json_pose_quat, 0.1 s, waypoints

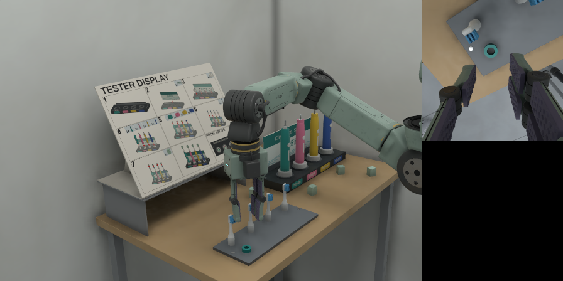R 505 329 961, 0 -1 -100, -50 -87 1, 36. Base. Camera -83 1053 1442, 66 -69 -31, -73 -68 -4
{"arm": {"position": [0.505, 0.329, 0.961], "rotation": [0.004, 0.966, -0.258, -0.001], "gripper": 0.036}, "base": [0.000, 0.000, 0.000]}

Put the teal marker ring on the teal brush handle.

{"arm": {"position": [0.505, 0.331, 0.910], "rotation": [0.001, 0.966, -0.259, 0.001]}}
